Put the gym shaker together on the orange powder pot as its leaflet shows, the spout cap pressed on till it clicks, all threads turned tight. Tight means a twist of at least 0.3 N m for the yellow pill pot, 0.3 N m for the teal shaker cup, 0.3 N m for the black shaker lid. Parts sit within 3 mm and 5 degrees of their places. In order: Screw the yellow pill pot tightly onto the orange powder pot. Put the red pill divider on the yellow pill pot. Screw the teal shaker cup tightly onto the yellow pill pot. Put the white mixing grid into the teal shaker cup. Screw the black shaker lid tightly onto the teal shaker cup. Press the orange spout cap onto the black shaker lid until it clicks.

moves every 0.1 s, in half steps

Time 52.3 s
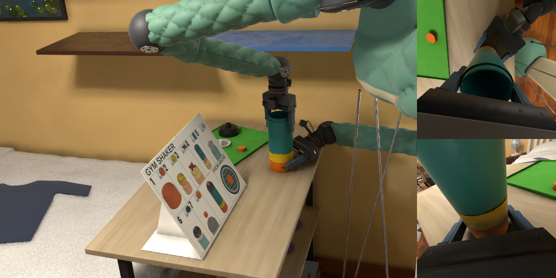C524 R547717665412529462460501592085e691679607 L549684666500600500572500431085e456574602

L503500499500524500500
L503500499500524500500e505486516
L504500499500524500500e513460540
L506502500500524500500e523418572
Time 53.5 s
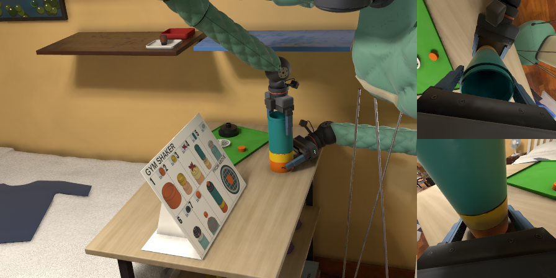C524 R547717665412529462460501592085e691679607 L549685666500600500547500412097e467543626

L504496499500474500500
L504496499500428500500
L503496499500390500500e476550463
L501498498499378502500
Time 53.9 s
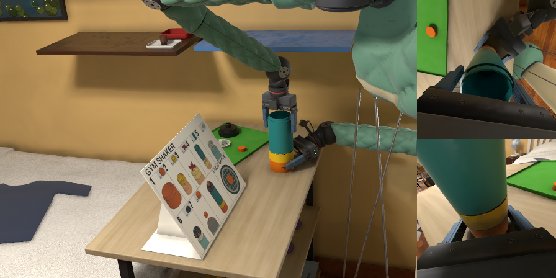C524 R547717665412529462460501592085e691679607 L549685666500600500586500449097e464549621

L502496501499374502500
L503498499502374501500
L503498499502376501500
L503500497500378500500e487554462
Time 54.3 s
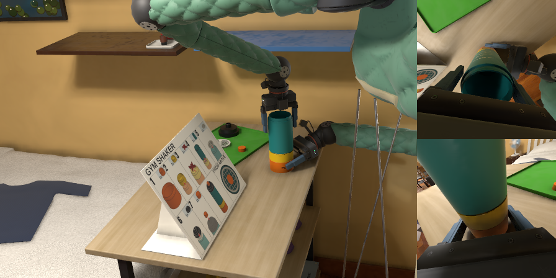C524 R547717665412529462460501592085e692679607 L549684666500600500594500534097e459560611

L504498499499376502500
L503498499499376502500
L504498499501374503500
L503498499502378501500e496550467
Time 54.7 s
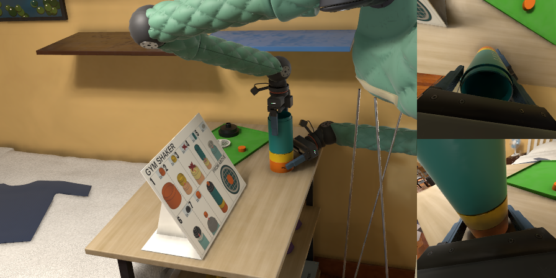C524 R547717665412529462460501592085e691679607 L549684666500600500533500594097e457571604

L503498499502376501500
L502498501500376500500
L503500499500374500500e502554467
L503498499500376500500
